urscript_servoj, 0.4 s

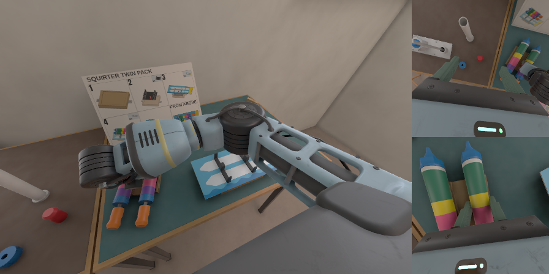R joints 116 -5 -96 83 -117 99 102, 514 55 33, 35 -26 -90, -28 -95 16, 39. L joints 143 67 -81 125 -90 100 56, 465 322 271, 40 7 -91, 1 -100 -8, 93. Torso joints 324. Base. Head -22 45. Camera 215 -31 464, 65 -27 -71, -38 -93 0
servoj([2.0263, -0.0803, -1.6687, 1.4548, -2.0393, 1.7282, 1.7884]) # right
rq_move(164) # right
servoj([2.5017, 1.1772, -1.4076, 2.1798, -1.5653, 1.7376, 0.9798]) # left
rq_move(40) # left
set_torso([0.324])
set_base([0.000, 0.000, 0.0000])
set_head([-0.3897, 0.7897])

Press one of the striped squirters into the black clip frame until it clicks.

servoj([2.0620, -0.0420, -1.6409, 1.5155, -2.0146, 1.7448, 1.7526]) # right
rq_move(187) # right
servoj([2.5022, 1.1760, -1.4075, 2.1803, -1.5650, 1.7383, 0.9812]) # left
